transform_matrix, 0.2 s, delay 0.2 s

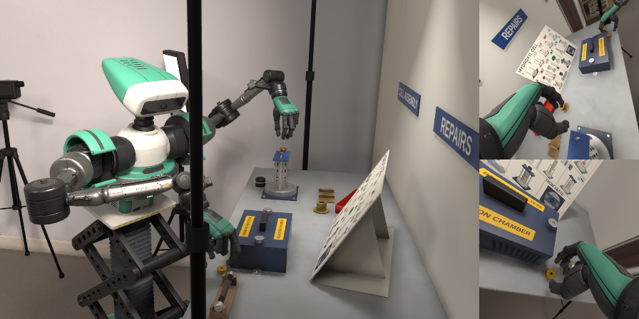R 547 -131 48, 0 0 -100, 96 27 0, 38, tips 15 21 124, 24 73 125, 6 74 125, -10 40 66, -22 39 60. L 361 401 262, -1 0 -100, -91 41 1, 34, tips 15 -23 124, 24 -71 125, 6 -71 125, -10 -40 66, -22 -39 60. Base. Camera 1279 -938 629, -62 74 -28, 77 64 1
right matrix: -0.267 0.964 0.000 0.547 0.964 0.267 -0.005 -0.131 -0.005 -0.002 -1.000 0.048; gripper: 0.038; thumb: 0.015 0.021 0.124; index: 0.024 0.073 0.125; middle: 0.006 0.074 0.125; ring: -0.010 0.040 0.066; little: -0.022 0.039 0.060
left matrix: -0.414 -0.910 -0.008 0.361 -0.910 0.414 -0.005 0.401 0.008 0.006 -1.000 0.262; gripper: 0.034; thumb: 0.015 -0.023 0.124; index: 0.024 -0.071 0.125; middle: 0.006 -0.071 0.125; ring: -0.010 -0.040 0.066; little: -0.022 -0.039 0.060
base: 0.000 0.000 0.000

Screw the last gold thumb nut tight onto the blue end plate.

right matrix: -0.267 0.964 0.000 0.549 0.964 0.267 -0.005 -0.130 -0.005 -0.001 -1.000 0.020; gripper: 0.037; thumb: 0.015 0.022 0.124; index: 0.024 0.072 0.125; middle: 0.006 0.073 0.125; little: -0.021 0.039 0.060
left matrix: -0.414 -0.910 -0.009 0.361 -0.910 0.414 -0.005 0.401 0.008 0.006 -1.000 0.262; gripper: 0.033; thumb: 0.015 -0.022 0.124; little: -0.021 -0.039 0.060
